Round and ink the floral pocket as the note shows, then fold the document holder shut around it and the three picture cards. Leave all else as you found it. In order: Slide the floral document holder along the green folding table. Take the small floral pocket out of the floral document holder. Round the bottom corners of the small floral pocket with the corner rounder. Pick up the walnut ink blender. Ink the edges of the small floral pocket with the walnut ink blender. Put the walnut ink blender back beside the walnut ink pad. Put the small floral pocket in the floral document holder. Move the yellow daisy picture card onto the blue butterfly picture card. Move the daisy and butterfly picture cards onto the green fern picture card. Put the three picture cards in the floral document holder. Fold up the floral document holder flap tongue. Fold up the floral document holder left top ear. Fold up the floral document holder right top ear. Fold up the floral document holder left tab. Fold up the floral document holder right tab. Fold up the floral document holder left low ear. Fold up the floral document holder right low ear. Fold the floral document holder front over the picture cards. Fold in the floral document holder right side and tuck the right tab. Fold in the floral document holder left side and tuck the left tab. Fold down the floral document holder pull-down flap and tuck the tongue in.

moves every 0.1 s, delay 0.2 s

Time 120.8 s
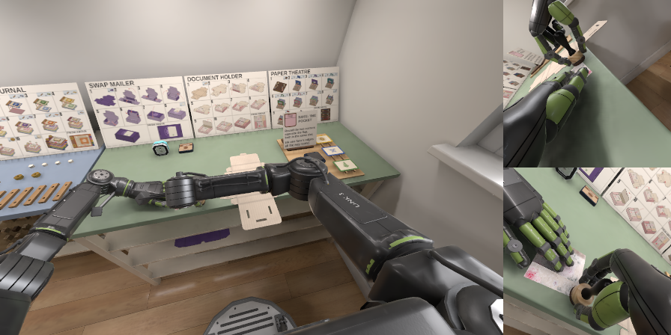C544 R449620340504600508482493598026t514525624i523566625m506566625r490543556l478541551e529573321 L414636342532595505406532489030t556397575i527357597m504346601r482356598l460377585e386587269 E488544

R495500516e494495500
R496500513e494499499 Lm501509509
R497500511500500500500t503519495m500491497e496499499 Li500503503
R497500511
R497500512
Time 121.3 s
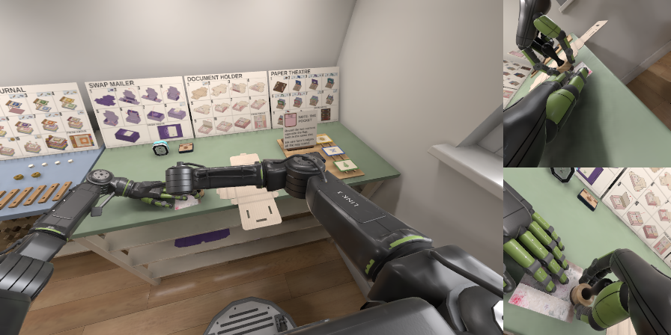C544 R446620348504600507483493598026t514525624i523566625m506567625r490543556l478541551e527571321 L414635342532595505406532489030t556397575i527357597m505346601r483356598l460377585e386587269 E488544

R497500511 Lr500501501
R497500509 Lm500509509
R497501507
R498501506
R498501506 Li500502502
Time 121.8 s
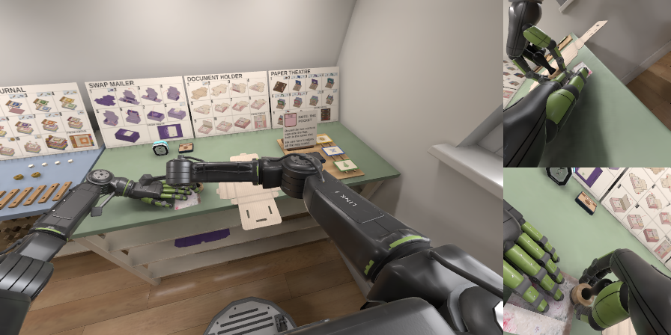C544 R445620353504600508483493598026t514525624i523566625m506566625r490543556l478541551e524570320 L414636342532595505406532489030t556397575i527357597m505346601r483356598l460377585e386587269 E488544

R498501506 Lm500510510r500500501
R498501506
R498501505
R498501505t504520495
R499501504 Li500501502r499500500
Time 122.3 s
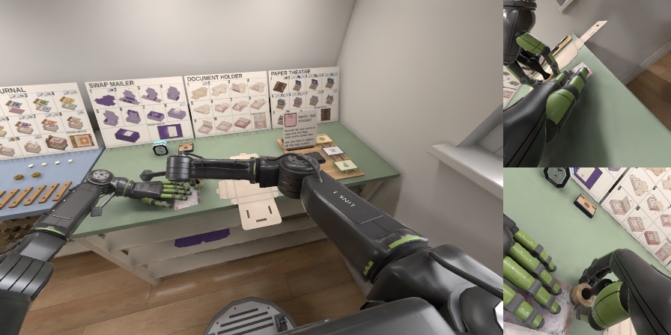C544 R443620357504600508483493598026t514525624i523566625m506566625r490543556l478541551e523570320 L414636342532595505406532489030t556397575i527357597m504346601r483355598l460377585e386587269 E488544

hold
Lm500511511r499500499
Lr500501500
hold
hold
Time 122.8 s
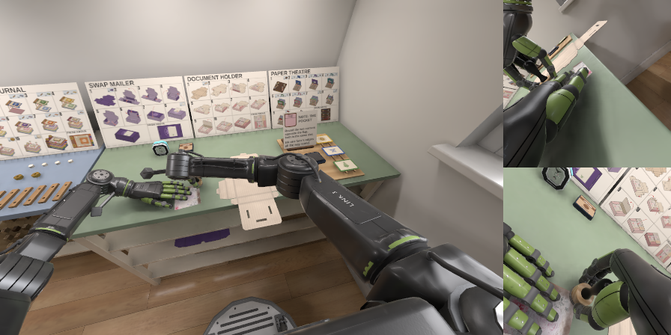C544 R443620359504600508483493598026t515525624i523567626m506566625r490543556l478541551e522570319 L414636342532595505406532489031t556397575i527356597m504346601r482355597l460377585e386587269 E488544

hold
Lm501512512
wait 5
R502499498 Lm501513513
R507488499
R516475501
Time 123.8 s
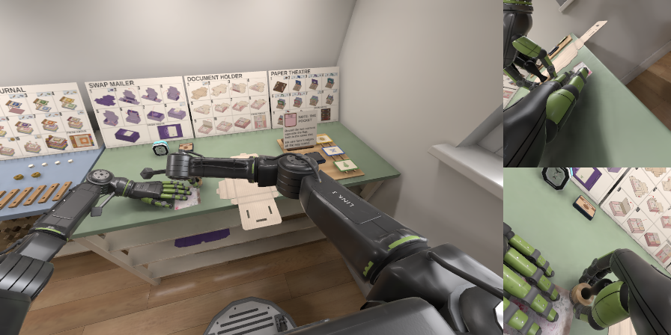C544 R443619359504600508483493598026t516525624i523567626m506566625r490543556l478541551e522569319 L414636342532595505406532489030t556397575i527357597m504346601r482356597l460377585e386587269 E488544

R535472505499501501500t501520494e534488512 Li500502502
R553478507498501501500e552490513 L500504498499499504500r500499500
R563483509497502501500e560492510 L501504494499493504500
R564484508497502502500e560493505 L502505488499486504500m500513513
R564484508497502501500 L503505484498481503500e477503460
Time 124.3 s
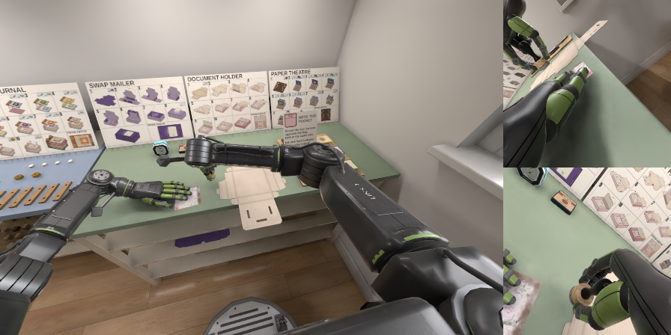C544 R463609361503600506484495599026t515525624i523566626m506566625r490543556l478541551e543565324 L414635342531595506406532485030t556397575i527357598m506346602r482354597l460377585e384587266 E488544

R565486509497501501500 L505505482498479503500i500501501m498514513
R565489512498501501500 L507505482498477503500m497514513
R564492513498501501500 L509505482498475503500
R562494515498501500500e550493483 L511505483498473503500i500501500m496514513
R559496517499501500500 L512505483498473503500
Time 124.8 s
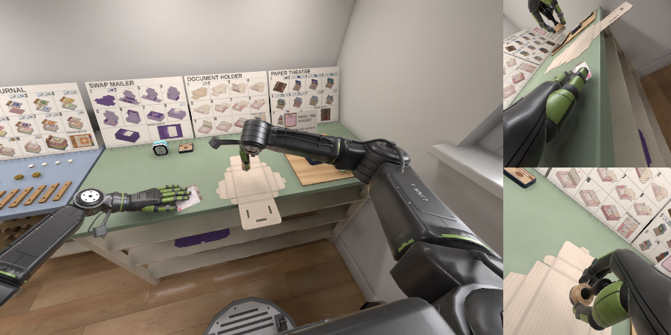C544 R497602367500600502487499599026t515525624i523566626m506566625r490543556l478541551e574562321 L417636334527595517419532450030t556397575i527357598m507346602r482355597l460377585e373587244 E488544

R550499517 L512505485498476503500i499500500m495514513
R541501515 L512504488497480502500
R536501514499500500500 L511504490497482501500i500500501m495514513e499500490
R537502516 L512505491497482501500i500499500e506516488
R539503516 L512505492497481501500e513529487
